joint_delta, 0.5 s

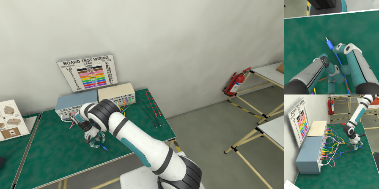R joints -39 62 72 2 76 2, 462 336 902, -41 -30 -86, 70 51 -50, 39, tips 0 28 100, 17 -5 146, 16 22 109, -16 22 108, -18 -5 147. Torso joints 780. Base. Camera 22 163 1731, 69 -24 -68, -32 -95 0

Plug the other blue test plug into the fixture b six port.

R500501509501489497501t500501500i500500500m500500500r500500500l500500500 B500500500
